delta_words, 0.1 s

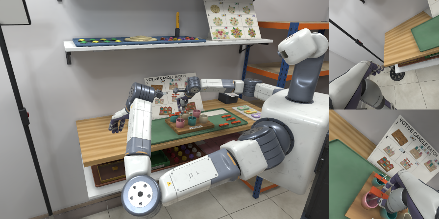R 109 546 1260, 0 100 0, -41 0 91, 5, tips 15 33 125, 15 61 126, 6 44 66, -10 41 59, -22 41 54. L -138 439 780, 0 100 0, 73 0 -68, 96, tips 15 12 123, 21 -106 124, 4 -106 125, -12 -107 122, -28 -104 102. Base. Camera 675, 1 39 92, 100 -2 0

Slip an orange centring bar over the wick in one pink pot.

R right 1 down 3 tipaway 0 close 5t501508498i501492498m500500500r500500500l500500500 L right 0
